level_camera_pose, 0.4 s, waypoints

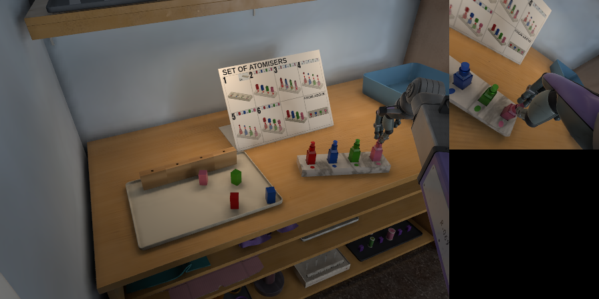R 458 555 826, 0 100 0, -2 0 100, 4, tips 15 38 122, 23 57 121, 7 58 123, -8 29 64, -17 31 56. Base. Camera 1466, -3 57 82, 100 5 0
R615639456500600500498500600004t500500500i500500500m500500500r500500500l500500500 B500500500

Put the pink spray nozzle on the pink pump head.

R615639456500600500498500600000t501512495i499497499m499491496r500500499l501500501
